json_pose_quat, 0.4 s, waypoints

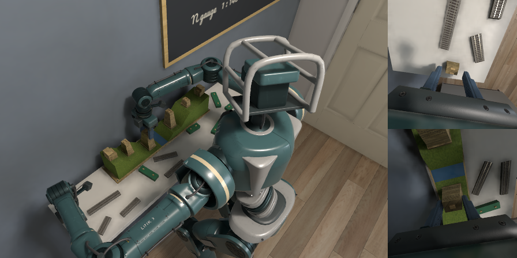R 462 92 97, 1 0 -100, -100 1 -1, 45. L 357 510 48, 0 0 -100, -100 7 0, 50. Base. Camera -199 566 1034, 42 -51 -75, -74 -67 3
{"right": {"position": [0.462, 0.092, 0.097], "rotation": [0.003, -0.705, 0.709, -0.001], "gripper": 0.045}, "left": {"position": [0.357, 0.510, 0.048], "rotation": [0.000, 0.683, -0.730, 0.000], "gripper": 0.050}, "base": [0.000, 0.000, 0.000]}

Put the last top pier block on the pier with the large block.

{"right": {"position": [0.462, 0.093, 0.098], "rotation": [0.002, -0.705, 0.709, -0.001], "gripper": 0.057}, "left": {"position": [0.357, 0.509, 0.022], "gripper": 0.010}}
